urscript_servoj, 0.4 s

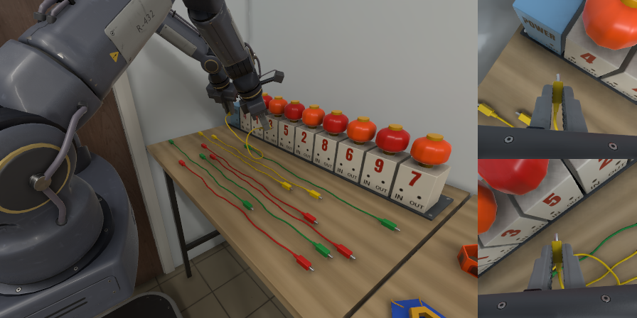R joints -31 64 -6 71 -39 34 87, 632 64 106, 46 6 -88, -46 -84 -30, 11. L joints 1 48 -1 83 -61 37 67, 635 279 106, 39 26 -88, 46 -89 -6, 11. Torso joints 495. Base. Camera 141 -516 379, 49 74 -46, 82 -57 -5
servoj([-0.5434, 1.1136, -0.1126, 1.2351, -0.6832, 0.5894, 1.5209]) # right
rq_move(230) # right
servoj([0.0144, 0.8295, -0.0148, 1.4540, -1.0579, 0.6531, 1.1748]) # left
rq_move(230) # left
set_torso([0.495])
set_base([0.000, 0.000, 0.0000])

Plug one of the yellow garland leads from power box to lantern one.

servoj([-0.5534, 1.2784, 0.0169, 1.0040, -0.6688, 0.6007, 1.3199]) # right
rq_move(255) # right
servoj([0.1583, 0.8313, 0.0598, 1.4331, -1.0529, 0.5795, 0.8459]) # left
rq_move(255) # left
